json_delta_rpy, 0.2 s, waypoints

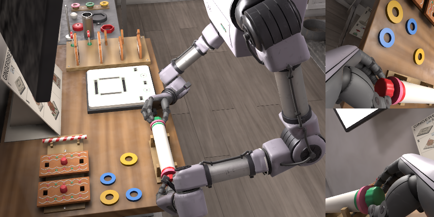R 205 -186 914, 19 94 -27, 88 -5 47, 30, tips 15 24 124, 22 70 125, 5 69 125, -12 43 56, -28 40 51. L 228 112 915, -33 -92 -19, -57 3 82, 31, tips 15 -25 124, 23 -71 125, 5 -70 125, -12 -43 56, -28 -40 50. Base. Camera 459 1032 1926, -17 -77 -61, -98 22 0

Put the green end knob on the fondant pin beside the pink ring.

{"right": {"position": {"x": -0.2, "y": -0.1, "z": 0.1}, "rotation": {"roll": 1.1, "pitch": 16.8, "yaw": 0.6}, "grip": 0.16, "thumb": {"thumb_x": 2.1, "thumb_y": 18.4, "thumb_z": -5.0}, "index": {"index_x": -1.0, "index_y": -9.7, "index_z": -2.6}, "middle": {"middle_x": 0.0, "middle_y": -8.1, "middle_z": -2.5}, "ring": {"ring_x": 0.2, "ring_y": 0.1, "ring_z": 0.0}, "little": {"little_x": 0.3, "little_y": -0.4, "little_z": 0.1}}, "left": {"position": {"x": -0.3, "y": -0.3, "z": 0.0}, "rotation": {"roll": -1.2, "pitch": -18.0, "yaw": 0.1}, "grip": 0.17, "thumb": {"thumb_x": 0.0, "thumb_y": -12.0, "thumb_z": -3.0}, "index": {"index_x": 0.0, "index_y": 7.3, "index_z": -1.6}, "middle": {"middle_x": 0.0, "middle_y": 7.7, "middle_z": -2.5}, "ring": {"ring_x": 0.1, "ring_y": -0.1, "ring_z": 0.0}, "little": {"little_x": 0.3, "little_y": 0.3, "little_z": 0.2}}, "base": {"forward": -0.2, "left": -0.2, "turn_left": 0.0}}
